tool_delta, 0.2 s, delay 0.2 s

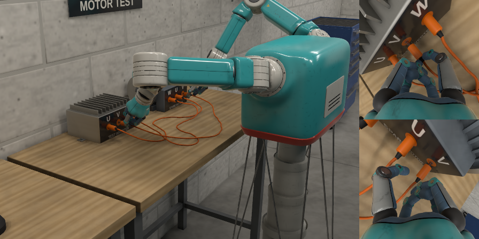R 61 549 1867, -46 84 28, 52 0 85, 42, tips 0 -34 119, -12 0 96, 0 22 123, 17 0 76. L -182 549 1471, -45 84 29, 53 -1 85, 3, tips 0 17 122, -12 0 96, 0 1 116, 17 0 76. Base. Camera 600, 0 34 94, 100 -1 0

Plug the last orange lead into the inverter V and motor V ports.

R500500500500500500458t500525502i493500487m500476491r500500503 L500502500500500500497t500494497i494500488m500512491r500500504 B500500500
